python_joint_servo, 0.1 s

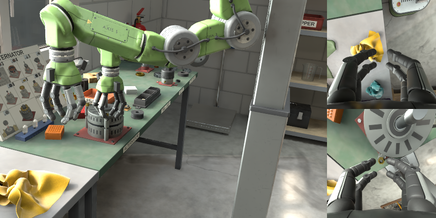R joints -38 -1 38 63 136 125 -64, 424 72 116, 0 0 -100, -54 -84 0, 23, tips 18 -20 146, 18 20 147, -18 19 147, -18 -19 147. L joints 34 -32 92 47 52 -138 9, 393 412 240, 0 0 -100, -99 17 0, 23, tips 18 20 147, 18 -20 147, -18 -19 147, -18 19 147. Torso joints 781. Base. Camera -107 1170 614, 27 -90 -36, -95 -31 8
right.servo_j([-0.664, -0.012, 0.662, 1.108, 2.373, 2.187, -1.108])
right.gripper.move(0.023)
right.move_thumb(0.018, -0.020, 0.146)
right.move_index(0.018, 0.020, 0.147)
right.move_middle(-0.018, 0.019, 0.147)
right.move_ring(-0.018, -0.019, 0.147)
left.servo_j([0.597, -0.551, 1.610, 0.826, 0.916, -2.414, 0.151])
left.gripper.move(0.023)
left.move_thumb(0.018, 0.020, 0.147)
left.move_index(0.018, -0.020, 0.147)
left.move_middle(-0.018, -0.019, 0.147)
left.move_ring(-0.018, 0.019, 0.147)
torso.move(0.781)
base.move(0.000, 0.000, 0.000)

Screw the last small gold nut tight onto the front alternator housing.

right.servo_j([-0.656, -0.073, 0.734, 1.091, 2.382, 2.167, -1.585])
right.move_thumb(0.018, -0.019, 0.146)
right.move_ring(-0.018, -0.020, 0.147)
left.move_thumb(0.018, 0.020, 0.146)
left.move_index(0.018, -0.019, 0.147)
left.move_ring(-0.018, 0.019, 0.146)
